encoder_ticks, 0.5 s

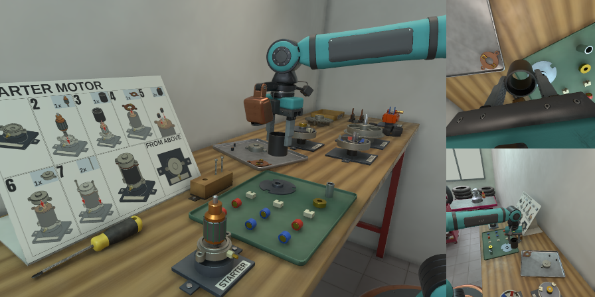R joints 2 -11 109 0 82 -62, 540 -22 115, 0 -1 -100, -87 50 0, 55. Camera 387 825 339, 34 -90 -29, -93 -36 3
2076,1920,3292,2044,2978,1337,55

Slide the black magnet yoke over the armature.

1883,1939,3242,2049,3008,1529,49
